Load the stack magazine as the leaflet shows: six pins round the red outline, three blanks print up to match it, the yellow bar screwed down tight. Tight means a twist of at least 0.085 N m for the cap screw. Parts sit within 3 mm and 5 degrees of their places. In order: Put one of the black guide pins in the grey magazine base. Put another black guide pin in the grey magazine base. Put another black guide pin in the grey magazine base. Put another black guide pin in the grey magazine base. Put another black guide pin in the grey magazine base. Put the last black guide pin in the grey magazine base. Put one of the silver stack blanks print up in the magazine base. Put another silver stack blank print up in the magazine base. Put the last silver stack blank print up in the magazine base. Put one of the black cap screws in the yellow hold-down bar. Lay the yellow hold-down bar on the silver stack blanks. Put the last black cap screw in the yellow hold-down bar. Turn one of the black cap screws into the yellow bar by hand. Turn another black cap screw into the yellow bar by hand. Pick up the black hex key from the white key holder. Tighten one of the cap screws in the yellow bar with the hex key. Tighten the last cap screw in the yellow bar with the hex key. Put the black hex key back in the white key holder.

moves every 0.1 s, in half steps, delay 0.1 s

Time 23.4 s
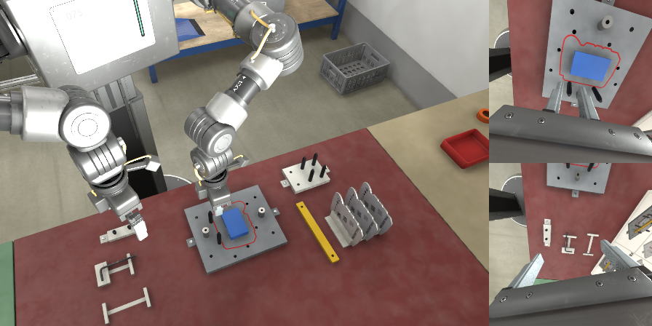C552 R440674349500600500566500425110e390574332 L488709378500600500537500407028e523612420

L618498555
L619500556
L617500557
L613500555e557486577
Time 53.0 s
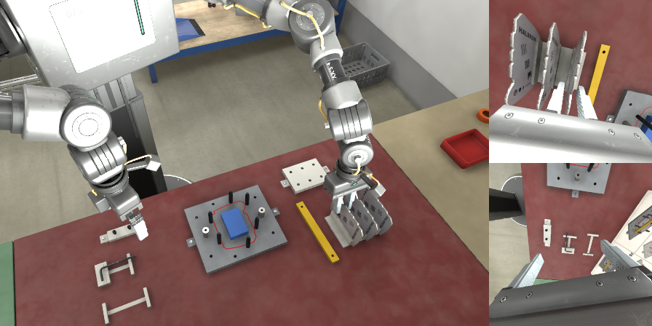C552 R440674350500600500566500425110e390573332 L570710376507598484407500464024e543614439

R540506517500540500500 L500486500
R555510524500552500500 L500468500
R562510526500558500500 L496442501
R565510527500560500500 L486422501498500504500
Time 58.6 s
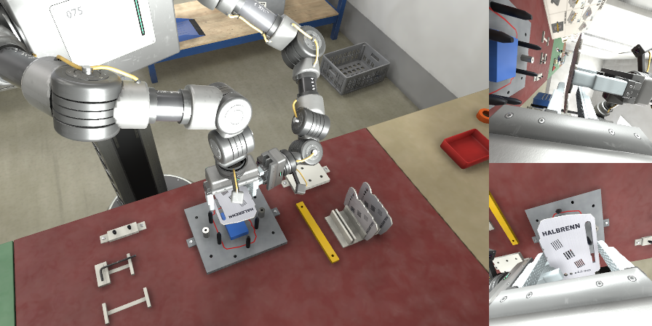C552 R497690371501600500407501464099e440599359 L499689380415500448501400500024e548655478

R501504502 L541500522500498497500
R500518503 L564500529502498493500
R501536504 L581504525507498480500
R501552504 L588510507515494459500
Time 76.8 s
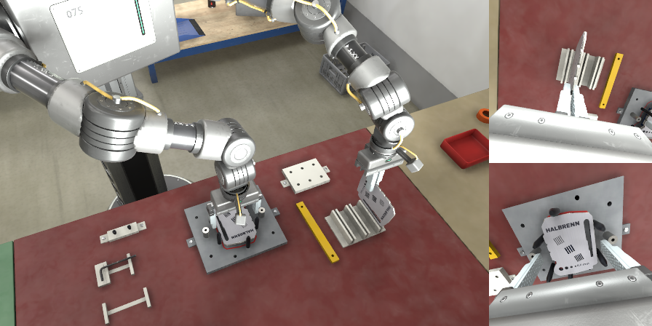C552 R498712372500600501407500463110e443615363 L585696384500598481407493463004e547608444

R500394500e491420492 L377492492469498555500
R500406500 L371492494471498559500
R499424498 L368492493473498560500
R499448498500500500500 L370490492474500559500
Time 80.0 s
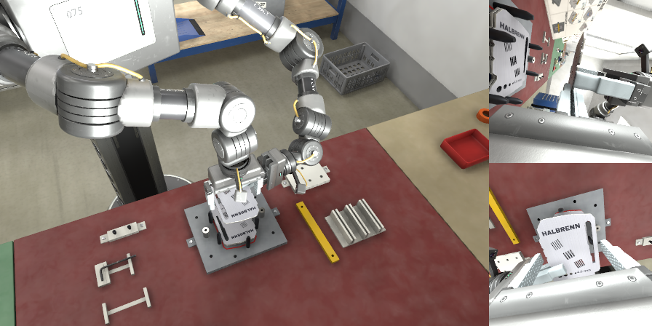C552 R498690372500600500407500463110e441599361 L499690380415500448500400499004e547657478

hold
hold
hold
hold
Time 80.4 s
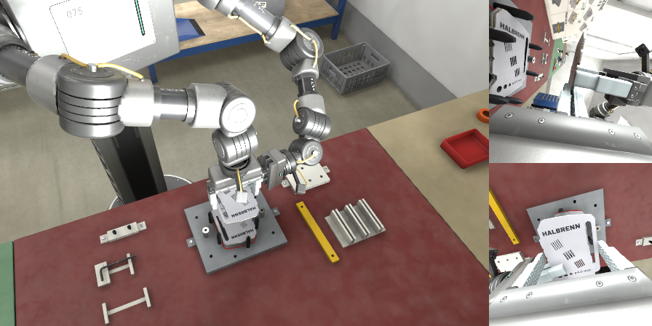C552 R498690371500600500407500463099e442599361 L499690380415500448500400499004e547657478

hold
R498500501
hold
hold
L497498500500500500520
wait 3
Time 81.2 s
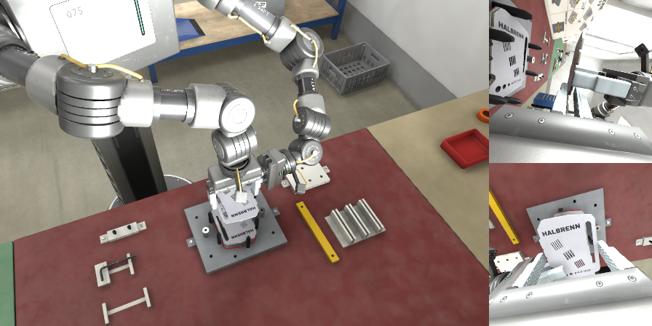C552 R498691372500600500407500463099e441599361 L499690380415500448500400499021e547657478

hold
hold
L506500505
L520500513
R500504500 L547498520
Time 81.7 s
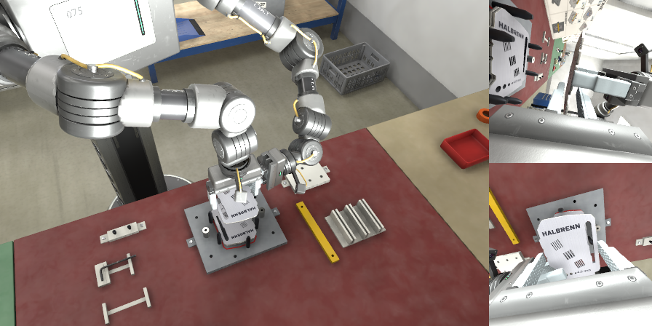C552 R498691372500600500407500463099e441599361 L499690380415500448500400499024e547657479

R500518500 L579496526
R500534500 L605494514
R500548500 L616492486
R500552500 L611490465
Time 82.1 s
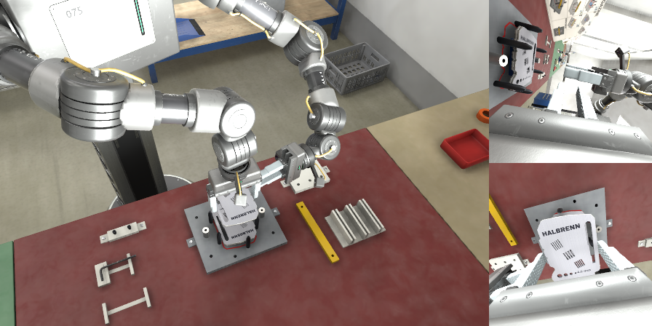C552 R498695371500600500407500463099e442602361 L515689385415500448500400499024e550652479

R497546500 L594492462
R497536500 L579494469e470490413
R498530501 L567500475501500494522e460500420
R498526501498500501500 L550516480506496481500
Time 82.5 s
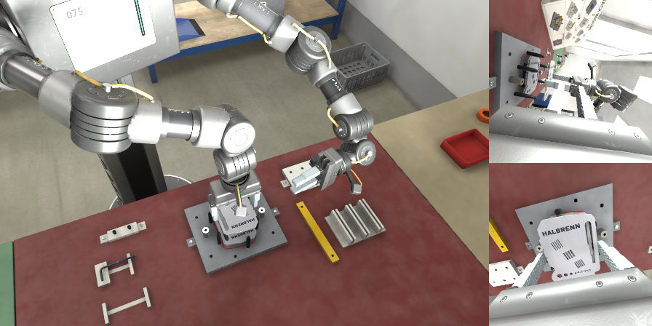C552 R498705371500600501407500463099e443610362 L536688378415500448500400499024e547646461

R498518501 L536524481509494466500
L522528486514492452500
R500500503 L514528492518490444500
R500496503 L510528500521492442500
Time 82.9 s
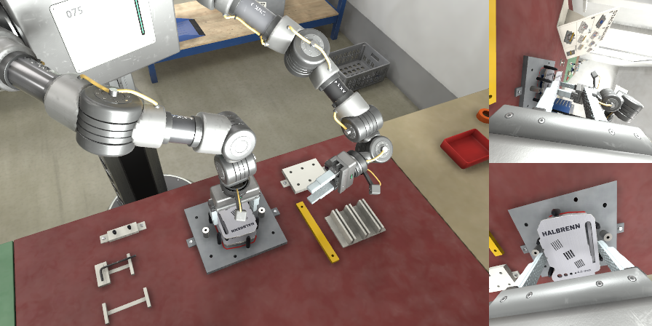C552 R498710371499600500407499463099e444613364 L545692374419522446478403493046e547641456

L508526501523494440500e528418521
L510528500523494438500
L510528500525496439500
L510528500526498441500
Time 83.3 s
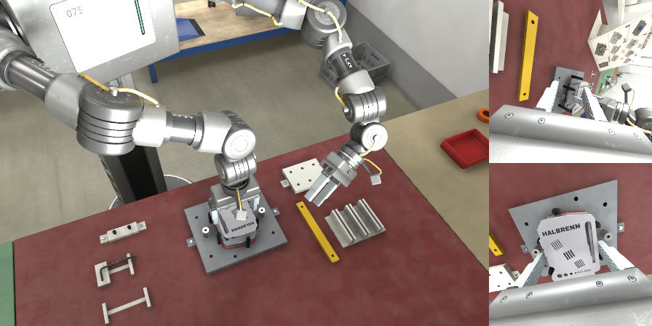C552 R498710372499600500407499463099e444613364 L547698374441562449440423476046e554624462

L508526501526500441500
L510526503527500443500
L508524504528500444500
L507522502528500447500
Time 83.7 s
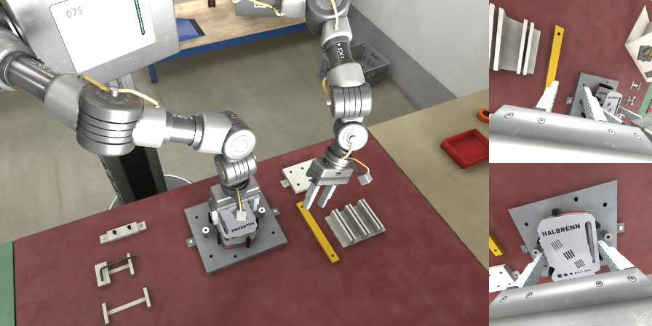C552 R498710372499600500407499463099e444613364 L549705374474589463415461465046e553612455

L507518502524500455500
L504512502518500467500
L503506500510500480500
L501502502506500491500
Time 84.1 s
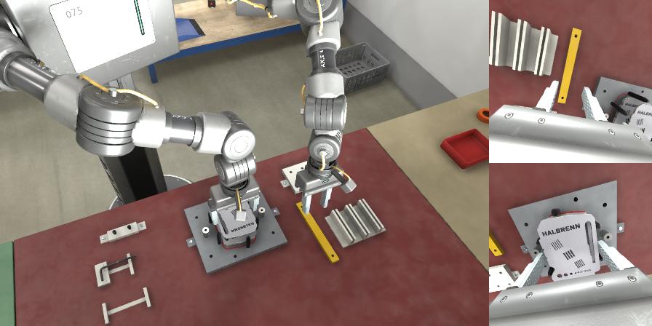C552 R498710371499600500407499463099e444613364 L551708375504598479408496461046e545607443

hold
hold
hold
L497500500
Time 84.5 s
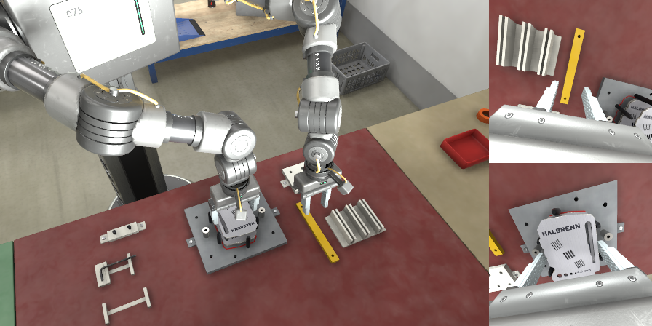C552 R498710371499600500407499463099e444613364 L551709375508598481408500461046e544607440

hold
hold
R500496500 L498502501
hold
hold
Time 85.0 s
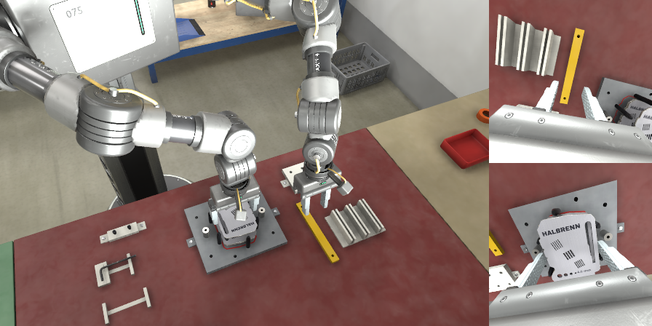C552 R498710371499600500407499463099e444613364 L551709375508598481408500461046e544607440

hold
R498498501
R498502501
R498506501
R500508500
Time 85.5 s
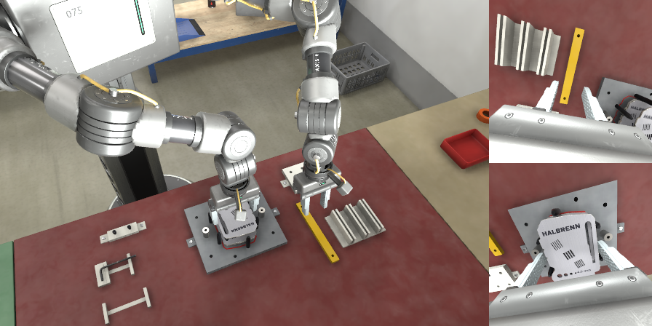C552 R498710371499600500407499463099e444613364 L551709375508598481408500461046e544607440

R500508500
R497508500
R497508500
R498506501
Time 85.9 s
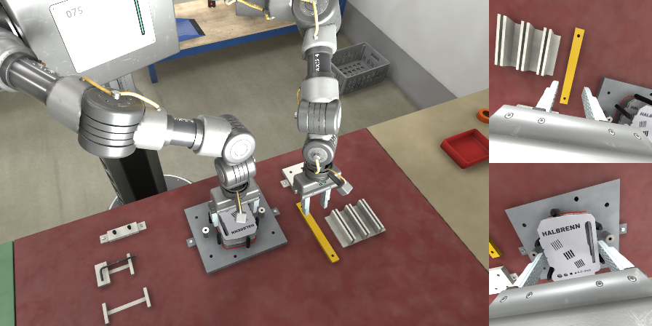C552 R498712371499600500407499463099e444615364 L551709375508598481408500461046e544607440

R498506501
R500506500
R500508500
R498508501
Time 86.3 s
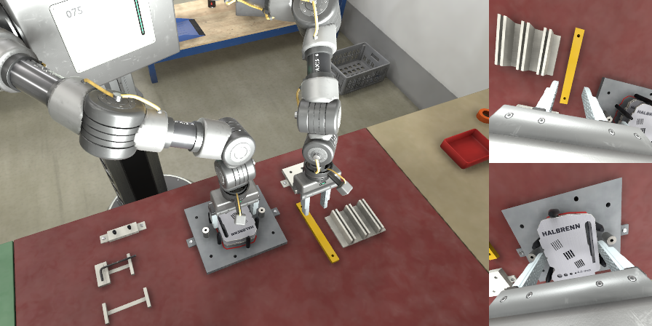C552 R498714371499600500407499463099e444616364 L551709375508598481408500461046e544607440

R498508501
R500506500
R500506500
R498508501
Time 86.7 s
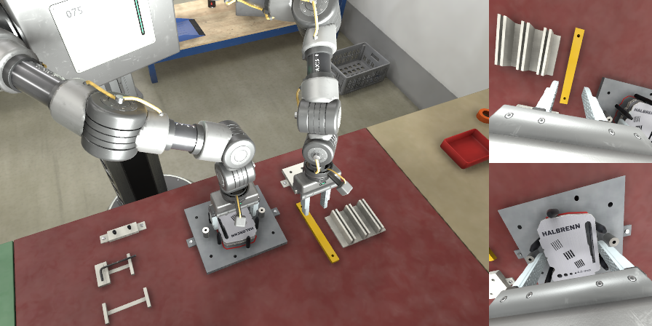C552 R498717371499600500407499463099e444618365 L551709375508598481408500461046e544607440

R498506501
R500502500
hold
hold
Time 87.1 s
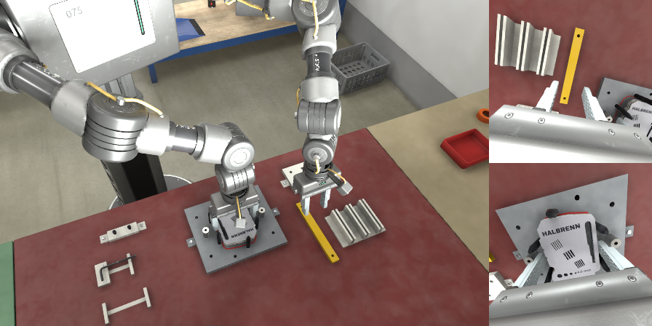C552 R498718371500600500407500463099e444619365 L551709375508598481408500461046e544607440

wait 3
R500500500
hold
hold
R498500501500500500511 L500512500
L500528500
L499546498e496544498
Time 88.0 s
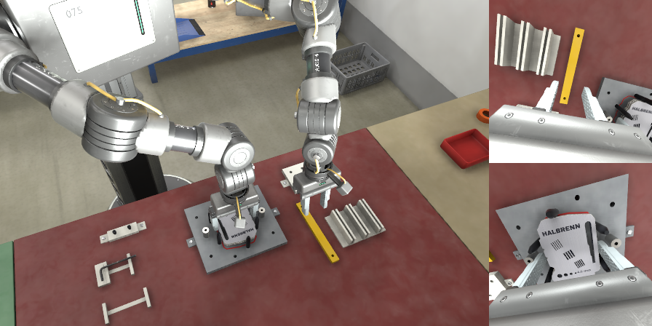C552 R498718371500600500407500463099e444619365 L551710375508598481408500461046e544608440

R500496500 L500552497e495552496
R500484500 L501544502
R497466500498500501490 L500528503
R487442500500496500490 L498512501
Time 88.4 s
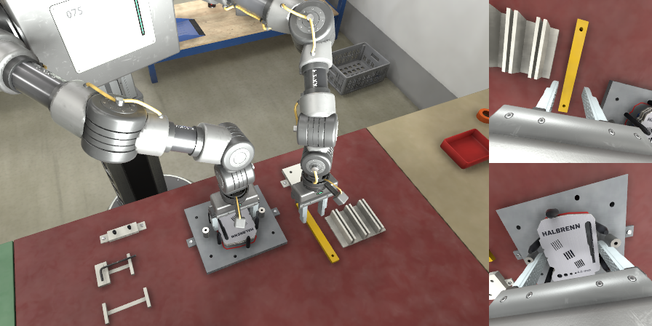C552 R498716371500600500407500463107e444617364 L551721375508598481408500461046e543617439

R472432503500488497460
R446452501500470493460
R421482504499452488460e434460422
R404498504498442484460e422468418
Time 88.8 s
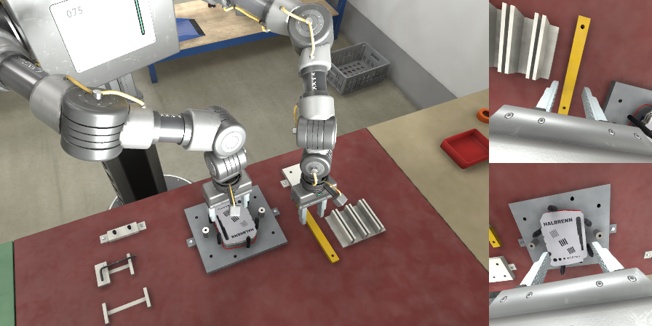C552 R490705372504600499414503449066e434607351 L551721375508598481408500461046e542618439

R398504506498440484460
R398506506496440485500
R399508508492442486500
R400506507491442484500
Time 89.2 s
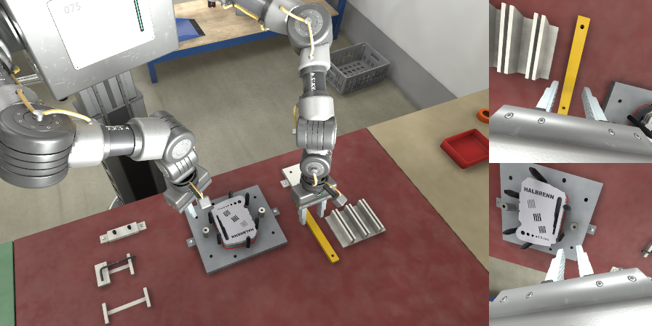C552 R468706373515599500445509417018e418604337 L551722375508598481408500461046e542617439

R399506508489442486500
R399510505486442485500
R404514502486446485500
R410526497490458490500e396558460
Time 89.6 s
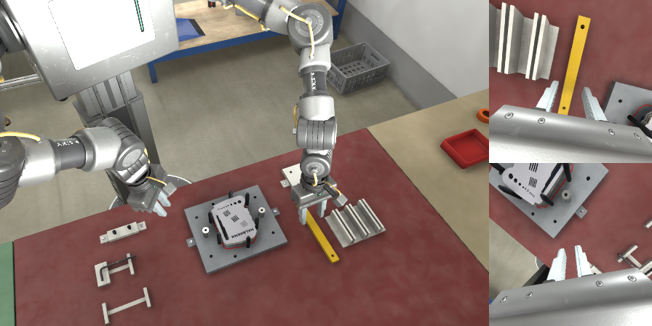C552 R447708374527596500485504401018e400607328 L551722375508598481408500461046e542617439

R421536491495474494500e390568470
R432546486498488497500
R444546482
R460538487
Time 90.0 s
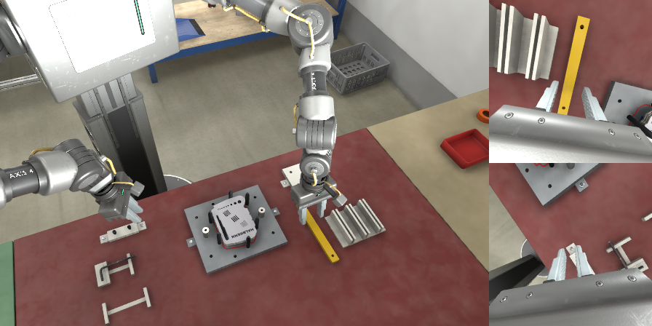C552 R432714372531595501502501400018e383618323 L551721375508598481408500461046e542617439

R477524492
R490510497
hold
R500500500
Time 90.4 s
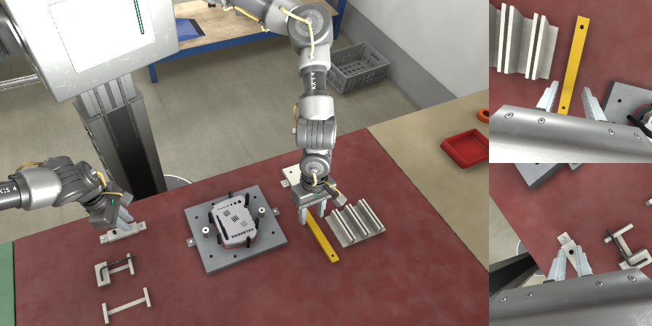C552 R426720370531595501502500400018e374623323 L551721375508598481408500461046e542618439

hold
hold
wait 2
R503500500 L503500500
hold
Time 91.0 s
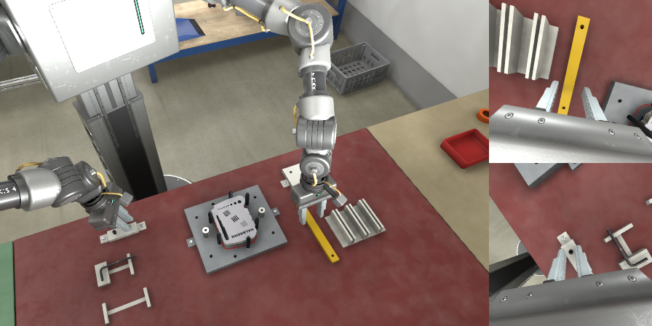C552 R426720370531595501502500400018e374624323 L551721375508598481408500461046e542618439

R501500502
hold
hold
R500506500 L504502489
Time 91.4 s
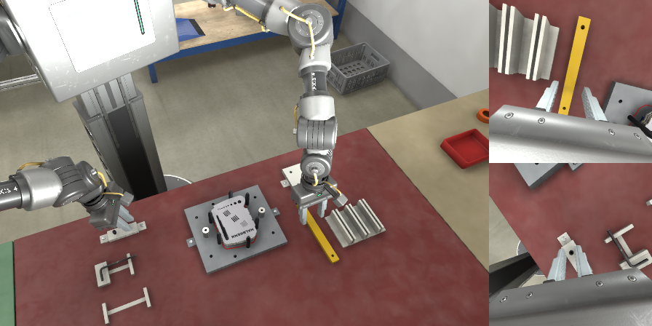C552 R427720370531595501502500400018e374624323 L551721375508598481408500461046e542618439

R498512501 L510508480
R497514500500498500500 L515516469
R499512498500498500482 L517524465
R499508498 L511524474
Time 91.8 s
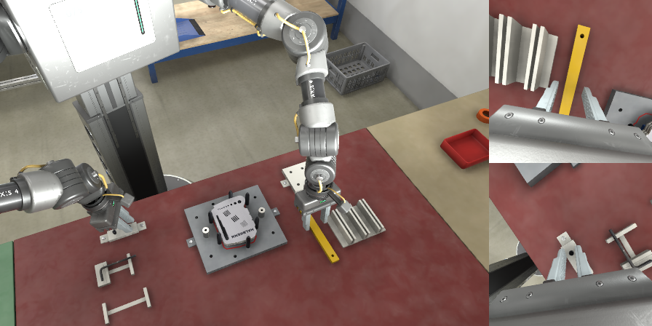C552 R427723370531595501503501400018e373626323 L554725369508598481408500461046e537622433

L504520489
L502510499
hold
hold
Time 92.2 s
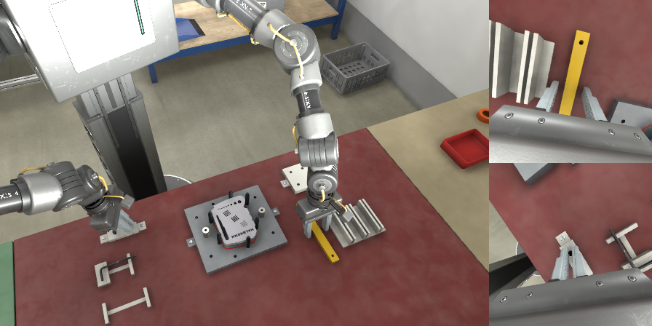C552 R426723370531595501503500400009e373626323 L555728368508598481408500461046e535625432

L500500500500500500464
R500500500
L500500500
hold
